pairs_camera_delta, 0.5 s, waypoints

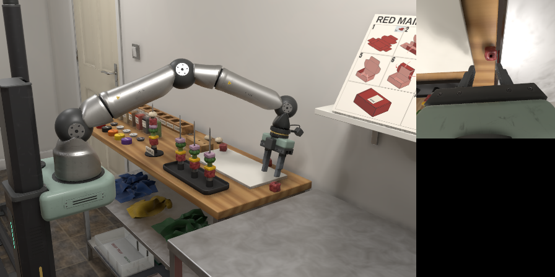R 215 110 1530, -20 97 17, 60 26 -76, 49. Base. Camera 1532, 0 -95 -31

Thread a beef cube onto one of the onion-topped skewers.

position x=+16 y=+8 z=-4 rotation rx=+0.1 ry=+0.2 rz=-0.6 | base forward=+0 left=+0 turn_left=+0.0
